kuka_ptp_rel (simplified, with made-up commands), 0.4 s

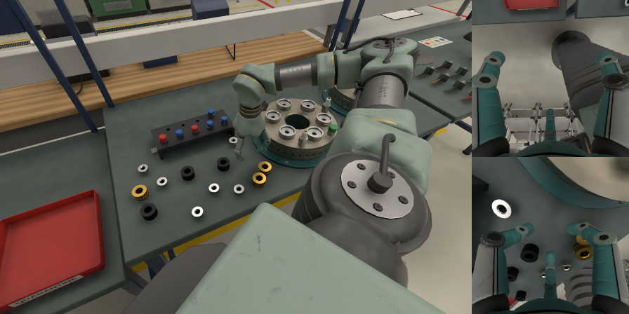R joints 93 87 -110 113 -122 88 27, 342 -489 48, 0 0 -100, -90 44 0, 59, tips 0 -38 147, 33 19 147, -32 19 147. L joints 117 34 -78 117 -103 128 -47, 356 126 364, 0 0 -100, 0 -100 0, 142, tips 0 82 147, 71 -41 147, -71 -41 147. Torso joints 417. Base. Head -53 49. Camera 72 -65 583, 39 -53 -75, -80 -60 0

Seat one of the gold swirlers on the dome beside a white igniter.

R: PTP_REL {A1 2.17, A2 4.60, A3 3.41, A4 5.08, A5 -1.85, A6 7.33, A7 11.47}
R: GRIP(59.6)
L: PTP_REL {A1 0.01, A2 0.00, A3 0.04, A4 0.05, A5 0.02, A6 0.00, A7 0.06}
